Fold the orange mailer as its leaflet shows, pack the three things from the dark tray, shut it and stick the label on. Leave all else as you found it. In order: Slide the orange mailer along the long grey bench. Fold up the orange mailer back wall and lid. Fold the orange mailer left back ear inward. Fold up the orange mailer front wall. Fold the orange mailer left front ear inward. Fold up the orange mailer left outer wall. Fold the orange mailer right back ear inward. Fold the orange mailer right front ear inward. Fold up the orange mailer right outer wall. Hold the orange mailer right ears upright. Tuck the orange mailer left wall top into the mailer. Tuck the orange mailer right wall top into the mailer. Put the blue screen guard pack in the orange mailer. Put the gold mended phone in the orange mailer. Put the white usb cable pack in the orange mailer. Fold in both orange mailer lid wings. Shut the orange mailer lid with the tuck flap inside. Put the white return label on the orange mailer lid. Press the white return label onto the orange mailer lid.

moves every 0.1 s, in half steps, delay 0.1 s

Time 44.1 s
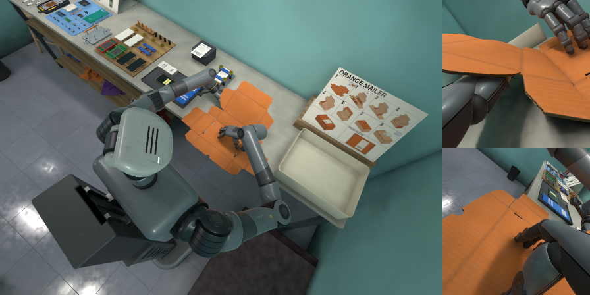C564 R531739375495600498420497559096t517487622i529605624m506607624r482607621e568688277 L531746427525592470420537547027t555396574i533357596m506347602r478357599e441690396

Rm500501501 L489492453510518494500t505502500
L478492456512510491500t506502500e431516497
L475492459512502491500t508503500
L473496462509498491500t509503500
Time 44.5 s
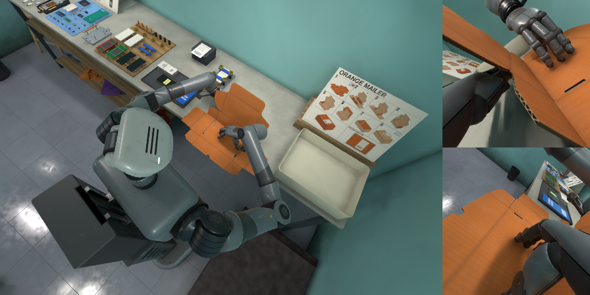C564 R531739375495600498420497559096t517487622i529605624m506607625r482607621e568688277 L528744419527593474426537556027t554395574i533357596m506347602r478357599e433692396

L477500467
L491502488t508503499
L506504519t508503499i500500501
L514508546503498499500t511504499
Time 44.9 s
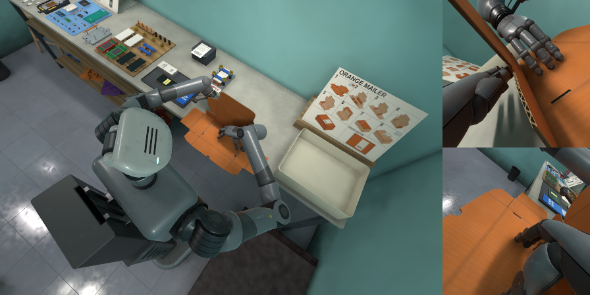C564 R531739375495600498419497559096t517487622i529605624m506609624r482607621e568688277 L526743416530593477426538556028t558396574i533357596m506347602r478357599e425694395

L509516562503492499500t506502500i500500501
Rm500497501 L497522564502488501500t505502500
L480522562503486504500t503501500
Rm500496501 L465518556504486505500
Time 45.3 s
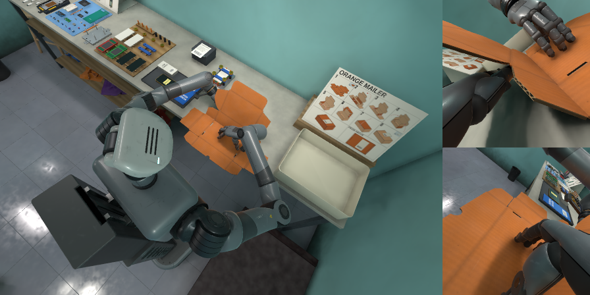C564 R531739375495600498419497559096t517487622i529605624m506610624r482607621e568688277 L526746427530593479422537551030t562398574i533357597m506347602r478357599e431693396

Rm500495501 L454512550505486507500i500500499
L447510546506484510500t499500500
Rm500494501 L447510544506484510500i500500499e458488507
Rm500494502 L445502538508492511500t496499500i500501500
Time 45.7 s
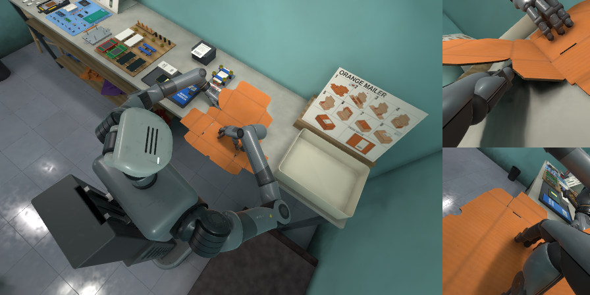C564 R531739375495600498419498559096t517487622i529605624m506610624r482607621e568688277 L516749438526595486415530544029t563399573i533360600m506347602r478357599e426692396

Rm500494502 L444484536511502517500t496498500i500501500
Rm500493502 L444470536512510520500i500497495
Rm500493502 L445466534512512520500
L443468533513512523500
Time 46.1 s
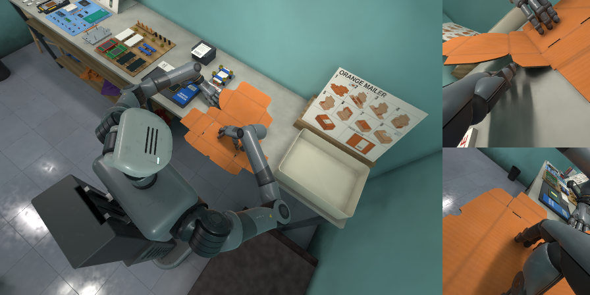C564 R531739375495600498419498559096t517487622i529605624m506609624r482607621e568688277 L503745446514599493413516547026t559397574i533362602m506347602r478357599e420687399

Rm500492502 L446468532513512523500
L449470531511512522500
L453474527510510519500
Rm500492502 L465482522508508514500i500501500
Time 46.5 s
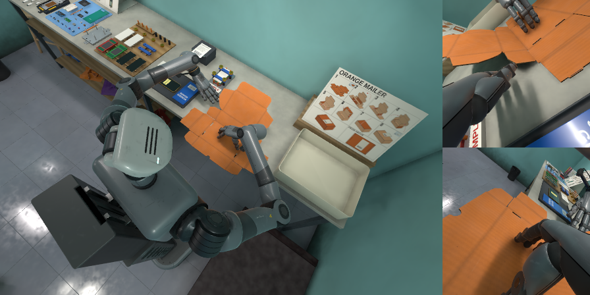C564 R531739375495600498419498559096t517487622i529605624m506609624r482607621e568688277 L491738452498600502417498556027t559397574i533360600m506347602r478357599e417680402

L485492510i500497496
Rm500491502 L498498504
Rm500491502
Rm500491503
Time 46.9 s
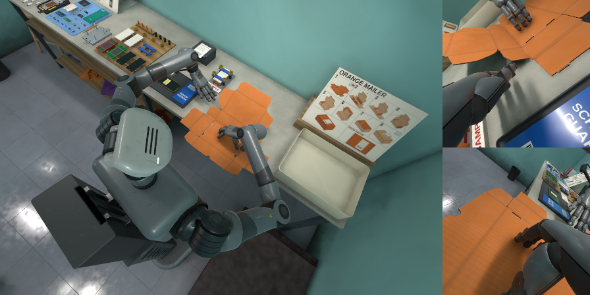C564 R531739375495600498419497559096t517487622i529605624m506607625r482607621e568688277 L487736454494600505419493558027t559397574i533360600m506347602r478357599e416677403

Li500501500
Li500497496
L503504499
hold
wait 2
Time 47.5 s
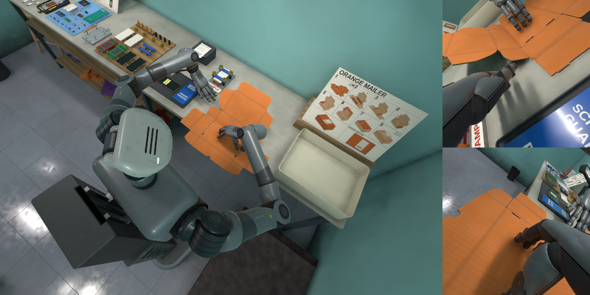C564 R531738375495600498419497559096t517487622i529605624m506607625r482607621e568688277 L487737454494600505419493558027t559397574i533360600m506347602r478357599e416678403

Rm500493501 L501508485504500509500i500501500
L503514465509500516500i500497496
L511514451e472498494
L516508445502500501500e470498493
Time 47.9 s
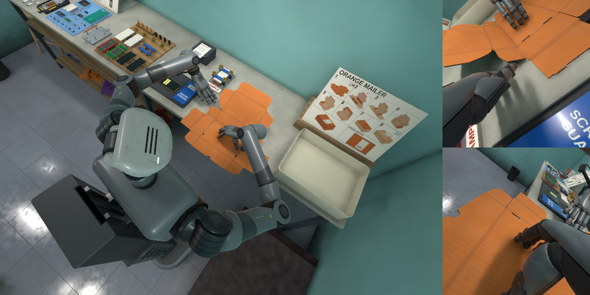C564 R531739375495600498419497559096t517487622i529605624m506606625r482607621e568688277 L488738449487599509419485557026t559397574i533361601m506347602r478357599e413678402

L507492445
Rm500494501 L494478444i500501500
L488468446i500497497
L491468445
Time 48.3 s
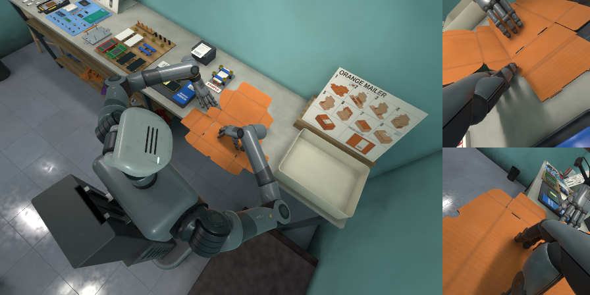C564 R531739375495600498419497559096t517487622i529605624m506605625r482607621e568688277 L489736439488599510419485557026t559397574i533361601m506347602r478357599e406676400

Rm500496501 L496468445499500502500i501495494
Rm500496502 L501472444i500497495
L511478442i501496494m500499499
Rm500497502 L522488443495502497500i500497497m500499498
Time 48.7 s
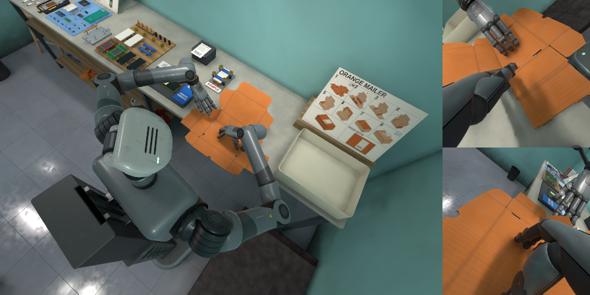C564 R531739375495600498419497559096t517487622i529605624m506605624r482607621e568688277 L487730426487599510419484557027t559397574i533359599m506348603r478357599e398672398

L537500457494502494500i500497496m500499498
L549512472495500493500m500498498
Rm500498501 L554520484i500500499
L541522495i500501501m500499498
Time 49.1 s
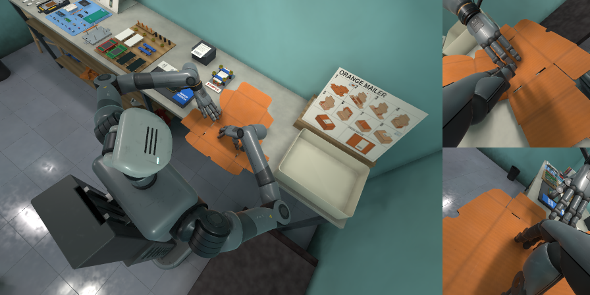C564 R531738375495600498420497559096t517487622i529605624m506605625r482607621e568688277 L494729416490599507419488558029t559397574i533356595m506347602r478357599e399674398

L498514504497500496500m500501500r500498498
Rm500498501 L451506510495498493500r500498497
R499506497m500498501 L420502513495498493500m500501500
R498498499 L407500516495498493500m500498497r500499498
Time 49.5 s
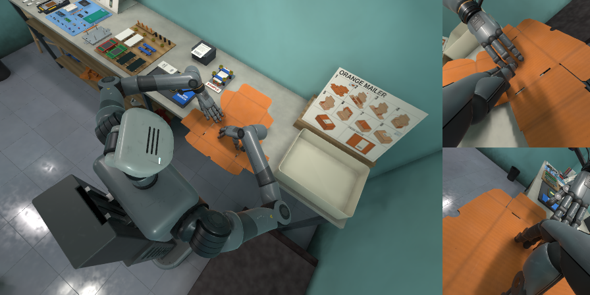C564 R531739375495600498420497559096t517487622i529605624m506607625r482607621e568688277 L492732417494600505418493557027t559397574i533357596m506349605r478357599e395674396

R498488499m500498501 L408500514495496493500m500496496r500500499e428448470
R502480496 L408502509493496492500m500496496r500500499
R502474496m500501499 L408506498491494488500m500497496r500500499
R501474498m500502499 L409512487489492483500m500498497r500496495
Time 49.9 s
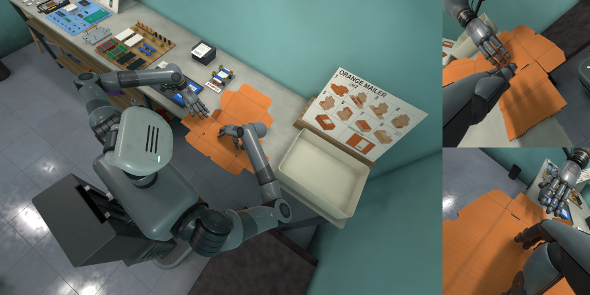C564 R531736375497600496420500559096t517487622i529605624m506605626r482607621e569686277 L473732419501600500417501555028t559397574i533357596m506347602r479360602e379663388

R500476500 L417516480487490482500m500498497
R499482502 L429518480488490484500m500498498
R500490500m500501500 L457512488492494489500
L485506494m500498497
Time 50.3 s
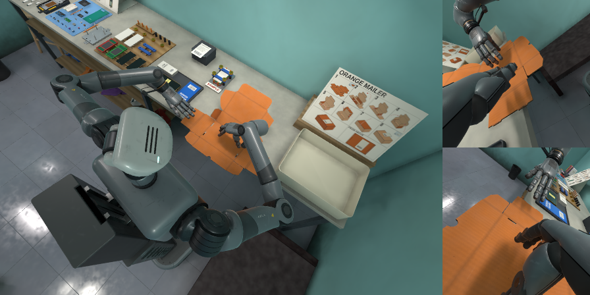C564 R531731375497600496420500559096t517487622i529605624m506606625r482607621e570684278 L457735414515599492414517549028t559397574i533357596m506348603r478359601e369661378

Lm500498497
Lm500499499
R500500500 Lm500501501 B499500501
B493500512
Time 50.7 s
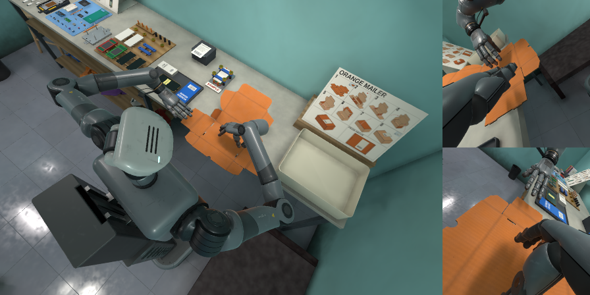C564 R531731375497600495420500559096t517487622i529605624m506607625r482607621e570684277 L457735414516598492414518548029t559397574i533357596m506345600r478359601e369662378

Lm500501501 B484500529
R494498499 L494498499 B475499547
B471499553
B475499545
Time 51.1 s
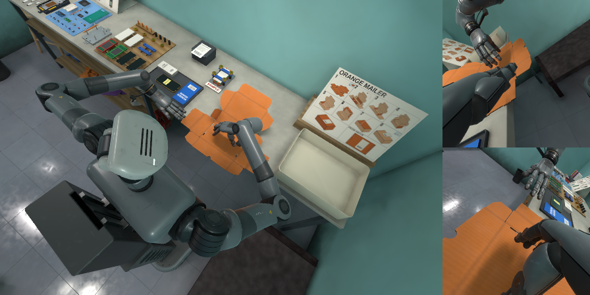C564 R517731376497600495414500552096t517487622i529605624m506607625r482607621e563685284 L439735408516599493410517540028t559397574i533357596m506347601r478359601e353661361

B485499526
R510504503
R511506504 L511502504
L507502504
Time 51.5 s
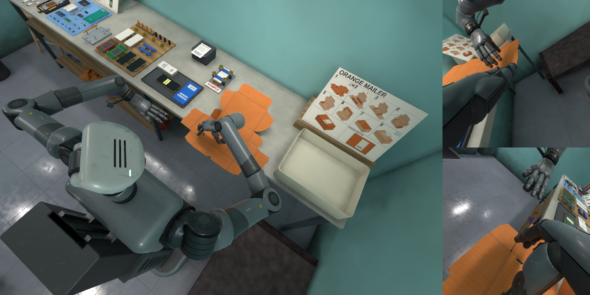C564 R506731376498600495411501545096t517487622i529605624m506607625r482607621e560684286 L426735402517598495408518534028t559397574i533357596m506347601r478359601e346662353

hold
hold
hold
hold
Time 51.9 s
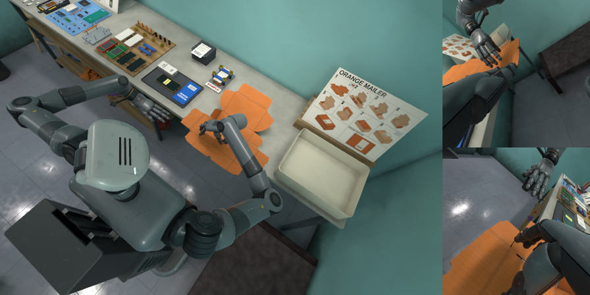C564 R507731376498600495411500546096t517487622i529605624m506607625r482607621e560684286 L427735403517598494408517534028t559397574i533357596m506347601r478359601e347662354

hold
hold
hold
R532494499504504497500 L505504487499502497500
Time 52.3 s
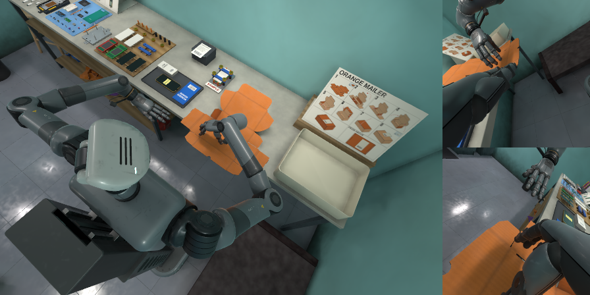C564 R507731376498600495411500546096t517487622i529605624m506607625r482607621e560684286 L427735403516598494408517534028t559397574i533357596m506347601r478359601e347662353

R569492503507510495500 L513510473497502496500
R589490503510512494500 L519514460497504494500
R596490504513512493500 L521516452498506492500
R596498504513512493500 L521520450498506492500
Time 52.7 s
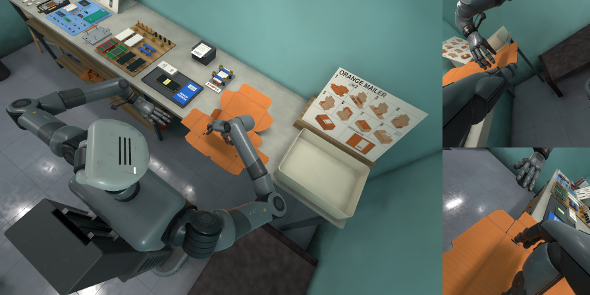C564 R522729377501600501415500552096t517487622i529605624m506607625r482607621e564682279 L430737397520598492409521536028t559397574i533357596m506347601r478359601e346664351

R582510504510512494500 L521520452497504494500e497512489
R551530503 L520518454495504493500e498510492
R520544502502502496500 L520518454496506491500e499512493
R500540500 L519516460498504492500e499514490
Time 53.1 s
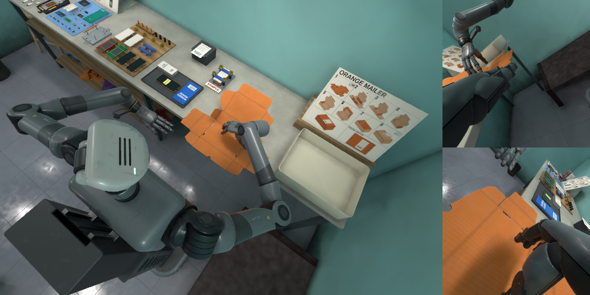C564 R536732378504600507418500558096t517487622i529605624m506607625r482607621e566683275 L435741387524596489412526538028t559397574i533357596m506347601r478359601e345666349

R498526499 L515512467498504495500
R498512499 L508506481
hold
L501500498
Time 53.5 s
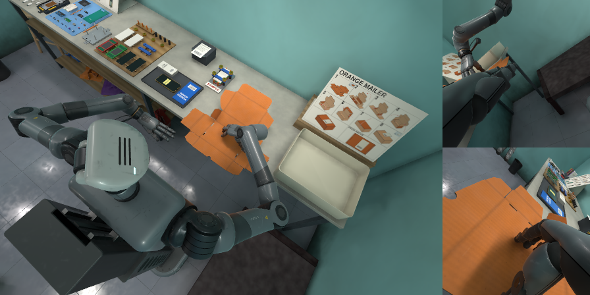C564 R536738378505600507418500557096t517487622i529605624m506607625r482607621e564685275 L438743381528595487414531541028t559397574i533357596m506347601r478359601e345668348

hold
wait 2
L498500499
L498498499
hold
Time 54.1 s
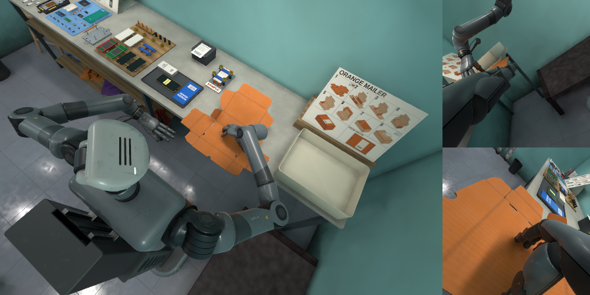C564 R536738378505600507418500557096t517487622i529605624m506607625r482607621e564685275 L438743380528595487414531541028t559397574i533357596m506347601r478359601e345668347

hold
hold
R500504500
R500506500
R500508500
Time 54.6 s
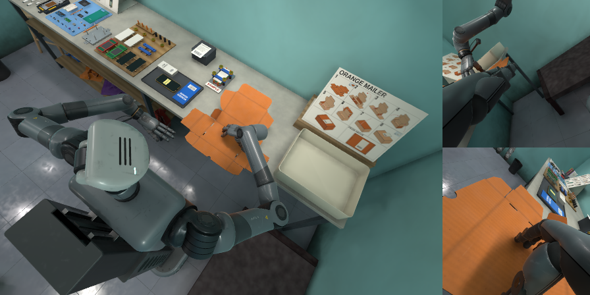C564 R536739378505600507418500557096t517487622i529605624m506607625r482607621e564685275 L438743380528595487414531541028t559397574i533357596m506347601r478359601e345668347

R501508498
hold
Ri500502499
hold
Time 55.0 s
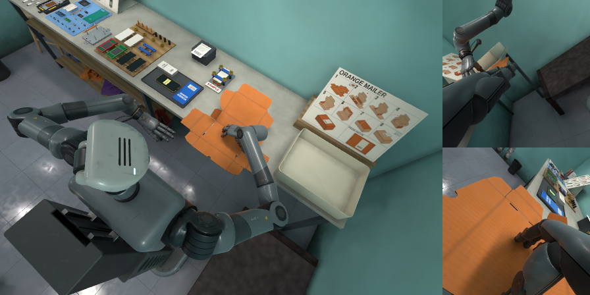C564 R536739378505600508418499557096t517487622i529605624m506607624r482607621e564685275 L438743380528595487414531541028t559397574i533357596m506347601r478359601e345668347

Ri500503499
R500506500 L502506501
L509532500
L518560501
Ri500499500 L533574498
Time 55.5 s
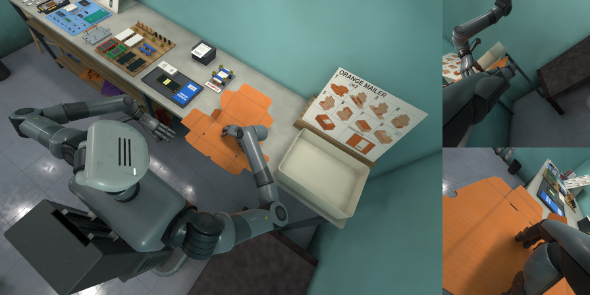C564 R536739378505600508418499557096t517487622i529607623m506607624r482607621e564685275 L438746380528595487414531541028t559397574i533357596m506347601r478359601e345670348

L549574493
L571550479500500500500
L583524468
L586508463e531528523
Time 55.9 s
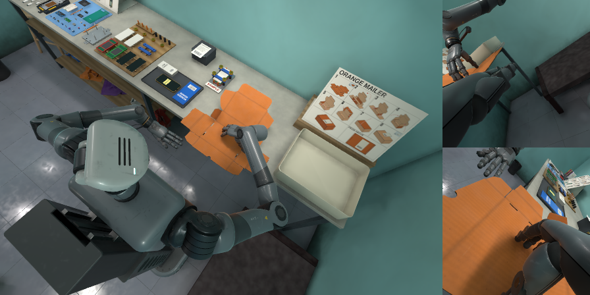C564 R536739378505600508418499557096t517487622i529606623m506607624r482607621e564685275 L451761377528595487414531540028t559397574i533357596m506347601r478359601e354685352

L584502459
L574496461
L565490460
L561486458
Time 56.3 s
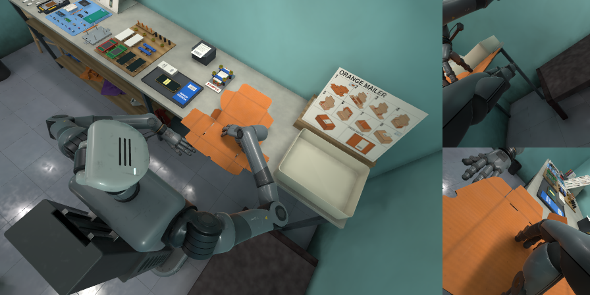C564 R536739378505600508418499557096t517487622i529606623m506607624r482607621e564685275 L468761369527595487414530540028t559397574i533357596m506347601r478359601e360691356

L556484460r500497495
L541476470r500496495
L525466484r500496494
L512460495r500496494
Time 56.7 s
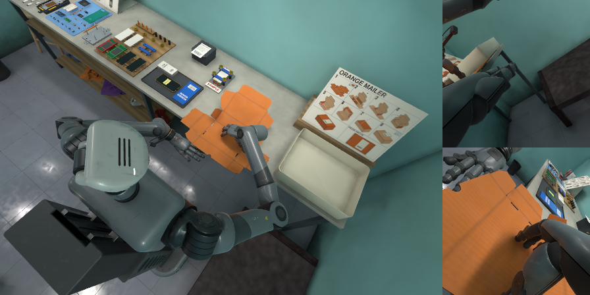C564 R536738378504600509418499557096t517487622i529606623m506607624r482607621e564685275 L477758362528595487414531540028t559397574i533357596m506347601r478358600e363693357

L508458502500502500500r500497494
L507458508
L509458516r500498495
Ri500498501 L513460523
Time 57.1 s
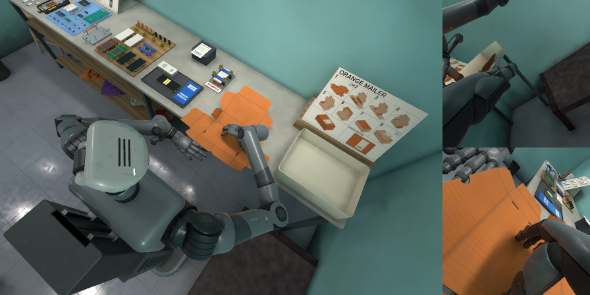C564 R536737378503600509418498558096t517487622i529607623m506607625r482607621e564685275 L480748361528595487414531541028t559397574i533357596m506347601r478356596e363691360

L517464527r500496494
Ri500496501 L520470529
Ri500495501 L521478532500500500500r499495494
Ri499494501 L523482537501498503500r500500501
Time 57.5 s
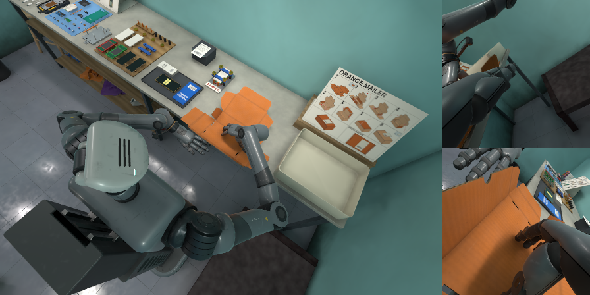C564 R536737378503600509418498558096t517487622i529607623m506607625r482607621e564685275 L483742366527595487414530541028t559397574i533357596m506347601r478355594e367690364

Ri499493502 L524486540502498508500r500500501
Ri499491503 L523490542506498515500
Ri499490503 L523494542508496518500r500497496
R500512496i499488503 L523498537509496521500r500497497
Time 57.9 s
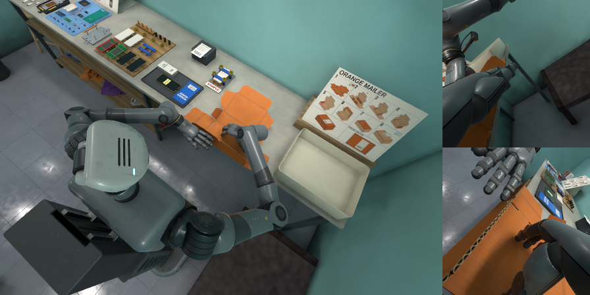C564 R536738378504600509419498558096t517487622i529605623m506607625r482607621e564685275 L487739373521597490413523543028t559397574i533357596m506347601r478357597e372690369

Ri499491502 L517504527507498520500r500497497
Ri499492502 L502502505501498503500r500498498
Ri499493502 L485502482492498485500r500500501
Ri499494501 L465506465487498477500r500501501
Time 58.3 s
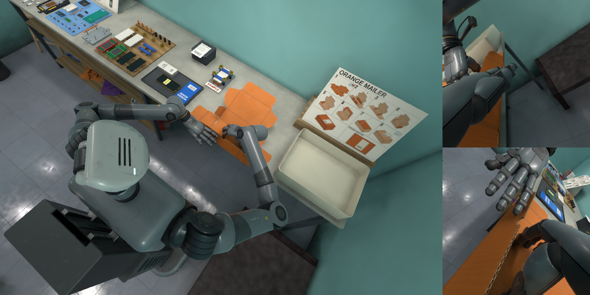C564 R536739378504600508418499558096t517487622i528597626m506607625r482607621e564685275 L490739378512599495411513543028t559397574i533357596m506347601r478353593e378690373

Ri500496501 L449512456487498477500r500502503
L436518467492498486500r500503504
Ri500497500 L430520487497498496500
R501510498i500498500 L431510510502498508500
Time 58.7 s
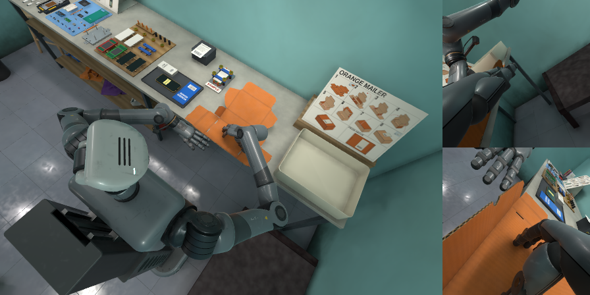C564 R536738378504600508418499558096t517487622i528597626m506607625r482607621e564685275 L478741369527595488414530541028t559397574i533357596m506347601r478355596e361686362

Ri500498500 L434496525506500515500
Ri500497501 L436488534508500518500
Ri500498500 L439486533507500520500
L442486532507500520500e481436506
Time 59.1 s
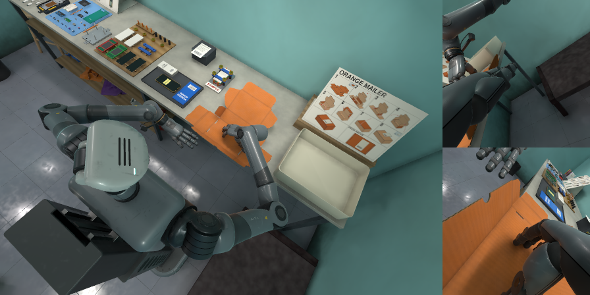C564 R536739378504600508418499558096t517487622i528597626m506607625r482607621e564685275 L464740375517598493411519542028t559397574i533357596m506347601r478356597e355674361

Ri500498500 L451490528507500517500
L472494519
L490498506
Ri500497501
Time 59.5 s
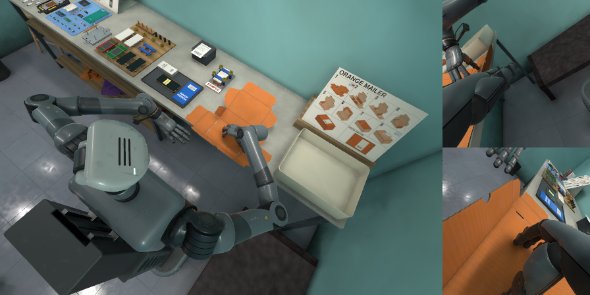C564 R536739378504600508418499558096t517487622i528598625m506607625r482607621e564685275 L455738379508600496410509542028t559397574i533357596m506347601r478356597e353666361

hold
Ri500496501
hold
Ri500495501 L502502501
hold
L501502503
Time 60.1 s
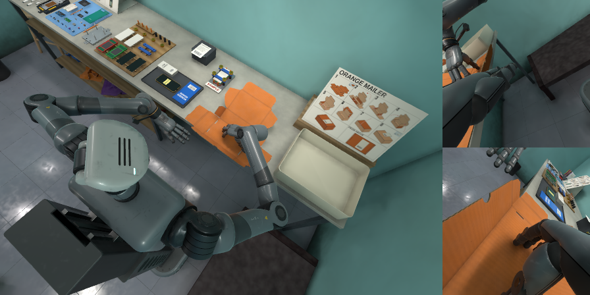C564 R536738378504600508418499558096t517487622i528597626m506607625r482607621e564685275 L455738379508600496410509542028t559397574i533357596m506347601r478356597e353666362

hold
Ri500496501
hold
Ri500497501 L503504511501502503500
Ri500498500 L508512532503510506500
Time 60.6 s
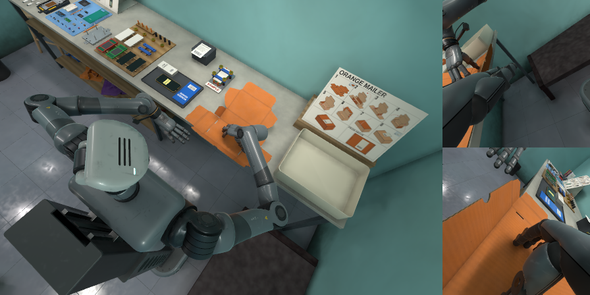C564 R536738378504600508418499558096t517487622i528597626m506607625r482607621e564685275 L455739380508600496410509543028t559397574i533357596m506347601r478356597e353667362

L514520549505516507500
Ri500499500 L518522560506516510500
Ri500498501 L523510558504514509500
Ri500499500 L533486552
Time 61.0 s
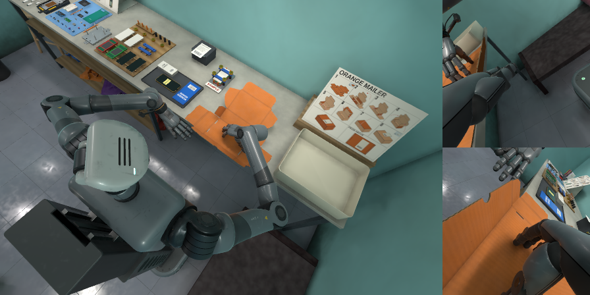C564 R536739378504600508418499558096t517487622i528597626m506607625r482607621e564685275 L458742392501600499415501553028t559397574i533357596m506347601r478356597e362676369

L541470545503504504500
Ri500499500 L546462537503502504500r500500499
Ri500498501 L552458530503500506500r500499499
Ri500497501 L556460523503498511500r500498498
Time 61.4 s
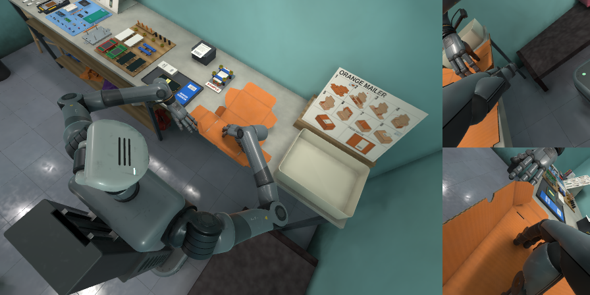C564 R536739378504600508418499558096t517487622i528599625m506607625r482607621e564685275 L467735400497600501416497555028t559397574i533357596m506347601r478357598e372678376

Ri500497500 L559462516504498514500
Ri500498500 L564464512504498514500
Ri500499500 L564466499507500517500
Ri500497501 L559470480510498524500
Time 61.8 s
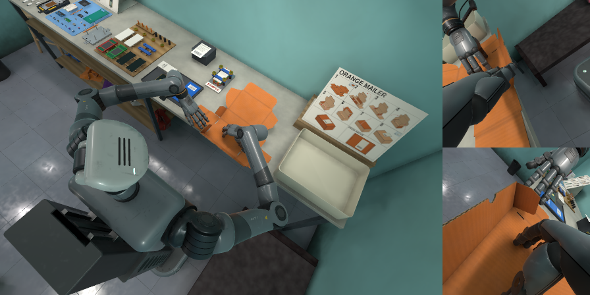C564 R536739378504600508418499558096t517487622i528597625m506607625r482607621e564685275 L478728403488599504417488554028t559397574i533357596m506348603r478355597e383679382

L548480462508498523500m500499498
Ri500498501 L532500454504500514500m500500499
Ri500499500 L507516474498500499500i500499499
L476522514492498485500
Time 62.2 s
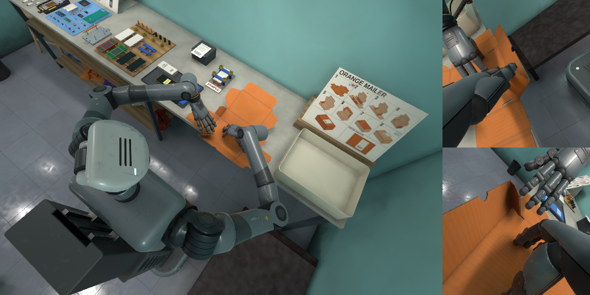C564 R536739378504600508418499558096t517487622i528598626m506607625r482607621e564685275 L487725396475596508419474553028t559397574i533358597m506347601r478355597e395678387

Ri500499500 L453526549489498474500
L440530565489498469500
Ri500498501 L438532569489496466500
Ri500498500 L439534567489496466500
